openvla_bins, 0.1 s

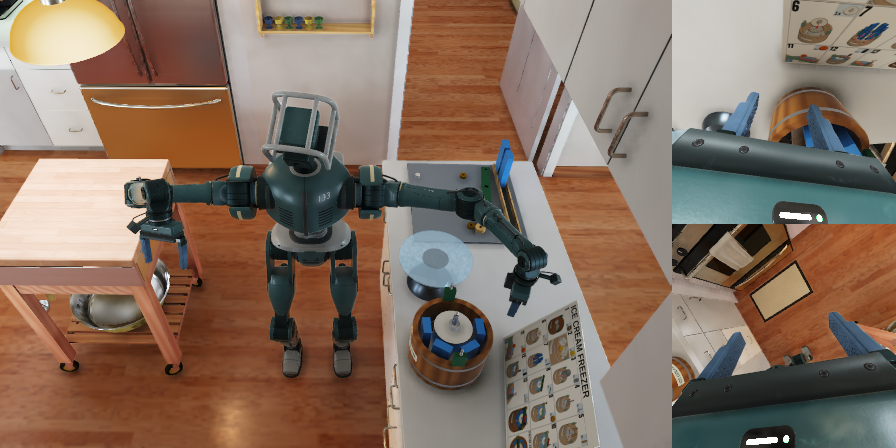R -479 105 1458, 0 93 37, -94 -13 33, 110. L 531 237 1548, 0 68 73, -35 68 -64, 64. Base. Camera 1507, 0 -68 -73

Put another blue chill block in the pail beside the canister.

128 128 128 128 128 128 255 134 126 132 128 131 132 147 128 128 128
